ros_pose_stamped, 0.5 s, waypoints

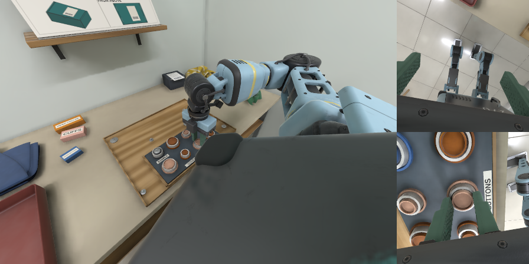R 350 -361 52, 0 1 -100, -99 17 0, 28. L 345 122 320, 0 0 -100, 0 -100 0, 110. Base. Head -60 45. Camera 179 -70 436, 36 -61 -71, -86 -51 0
right_pose: {position: {x: 0.3497, y: -0.3611, z: 0.0518}, orientation: {x: -0.644, y: 0.765, z: 0.002, w: 0.002}}
right_gripper: {position: 0.0280}
left_pose: {position: {x: 0.3446, y: 0.1224, z: 0.3200}, orientation: {x: 1.000, y: 0.000, z: 0.000, w: 0.000}}
left_gripper: {position: 0.1100}
base: {forward: 0.0000, left: 0.0000, turn_left: 0.000}
head: {pan: -1.039, tilt: 0.790}

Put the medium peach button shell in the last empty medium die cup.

right_pose: {position: {x: 0.3496, y: -0.3608, z: 0.0497}, orientation: {x: -0.644, y: 0.765, z: 0.001, w: 0.007}}
right_gripper: {position: 0.0430}
base: {forward: 0.0000, left: -0.0001, turn_left: 0.000}
head: {pan: -1.039, tilt: 0.788}
